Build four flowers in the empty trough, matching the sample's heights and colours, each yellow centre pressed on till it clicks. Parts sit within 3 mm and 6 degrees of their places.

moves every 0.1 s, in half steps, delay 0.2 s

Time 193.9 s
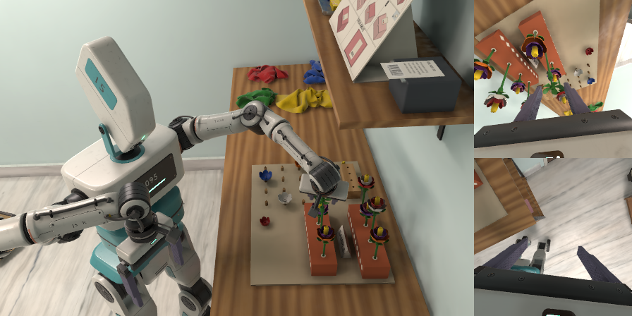C537 R437707401500600500441500419128e363646386 L549728487511582556405493530057e502666513

hold
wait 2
L498504499
L498506499
L498510499
L498510499
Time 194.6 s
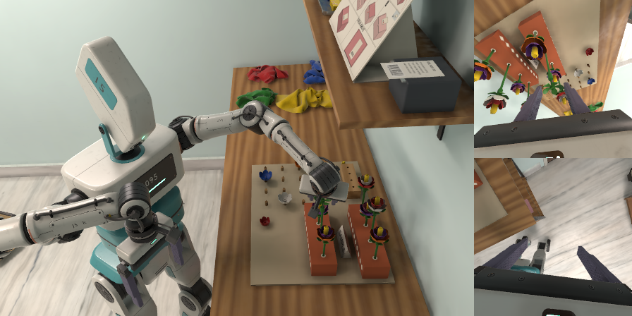C537 R437707401500600500441500419128e363646386 L549729487511582556405493530057e502666512

L498510499
L498510499
L497512501
L497512501
L500512500
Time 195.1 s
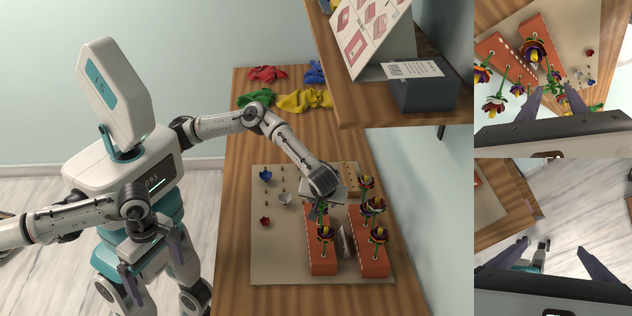C537 R437707401500600500441500419128e363646386 L548732487511582556405493530057e502667513

L500510500
L498508499
L498508499500500500512
hold
hold
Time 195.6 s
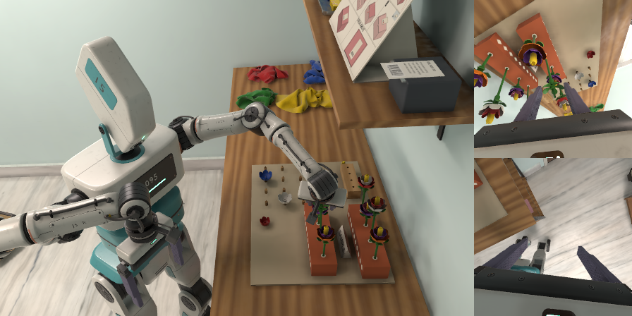C537 R437707401500600500441500419128e363646386 L548735487511582556405493530057e503668513

L500500500
hold
hold
hold
hold
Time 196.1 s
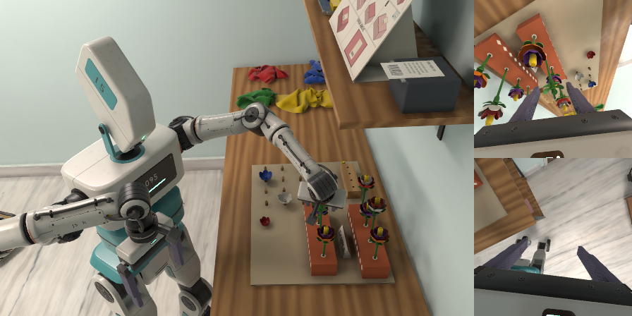C537 R437707401500600500441500419128e363646386 L548735487511582556405493530069e503668513

hold
L499488491
L497474482
L493458477
L490452478
L489458494496494499500
L487472515490486497500
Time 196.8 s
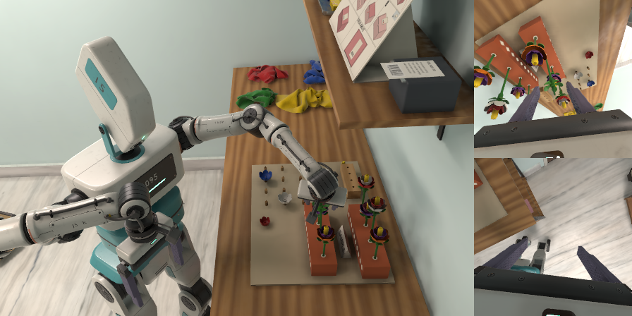C537 R437707401500600500441500419128e363646386 L547731484511582556405493529069e501667510

L482484538487482496500
L480494550487482496500e510460581
L480506544487482496500
L481516534487482496500
L480532538485478495500
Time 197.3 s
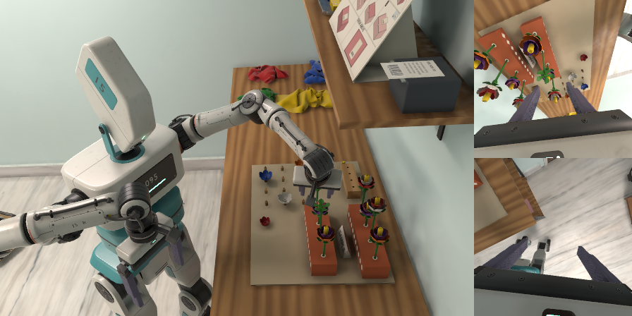C537 R437707401500600500441500419128e363646386 L543723489508586550402498519069e502659521

L474546550482474497500
L467552559480472496500
L466554561478470495500e510528616
L467554559478470495500e508548620
L467554559479472493500e501560618
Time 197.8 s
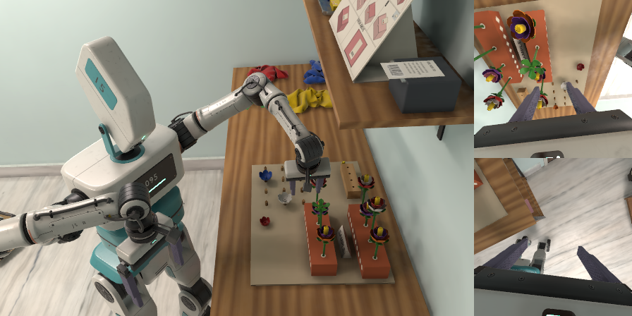C537 R437707401500600500441500419128e363646386 L537731500503592539400504500069e504658545

L467554559479472493500e491568615
L469552557479470493500e480570609
L476546551480472496500e471564598
L480540544482474497500e467564584
L487534540487478496500e468562569
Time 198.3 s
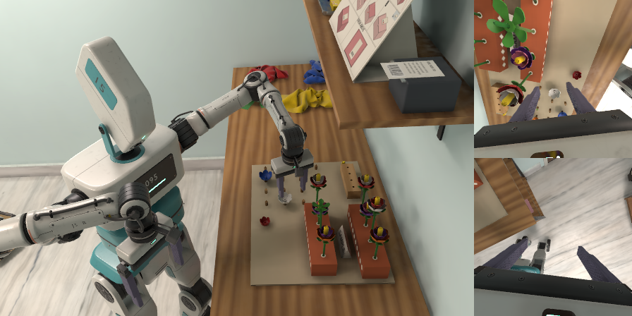C537 R437707401500600500441500419128e363646386 L528746516502598519404508472069e503674577

L491534541489482496500e464554560
L495538551485480495500
L498544560483476495500
L500544559481474494500
L503542551483474495500e424570554
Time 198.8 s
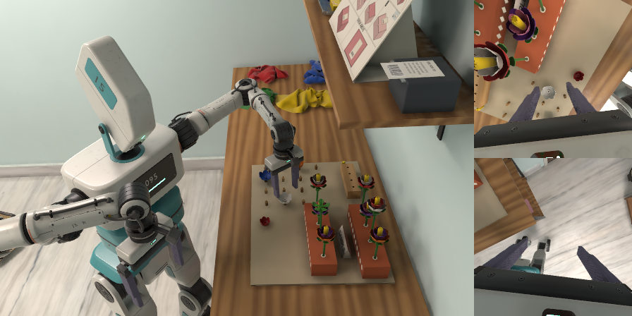C537 R437707401500600500441500419128e363646386 L524757530505600503415506448069e492691597

L503538539487482496500
L503538524492490498500
L502536515
L501532509500498500500e492494506
L499520504
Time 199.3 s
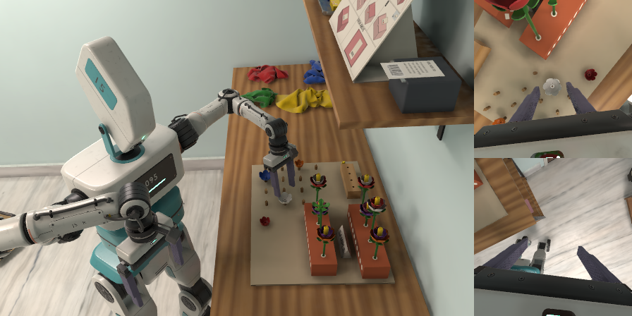C537 R437707401500600500441500419128e363646386 L524769542510599490426500433069e474707610

hold
L501500498
hold
hold
hold
L500510500
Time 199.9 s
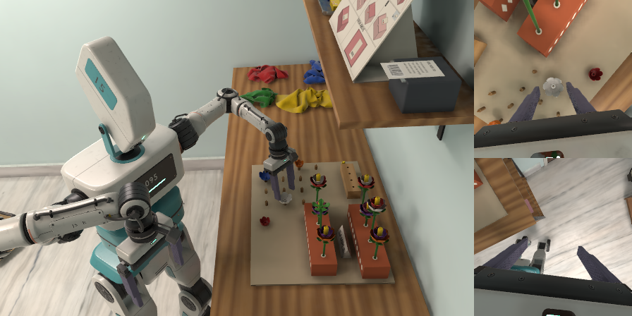C537 R437707401500600500441500419128e363646386 L524773543510599490427500432069e473706610

L500522500
L499526502
L500524500
L500514500
hold
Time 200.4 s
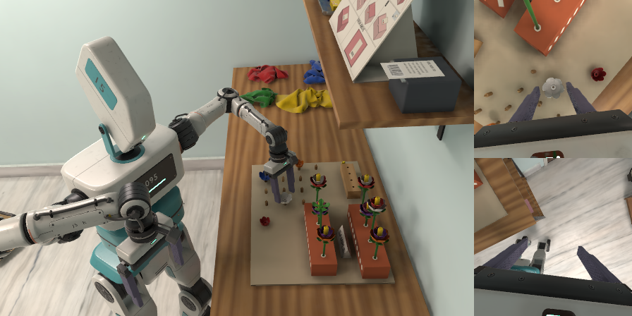C537 R437707401500600500441500419128e363646386 L524777543510599490427500432069e473705610

hold
L500500500500500500486
hold
hold
hold
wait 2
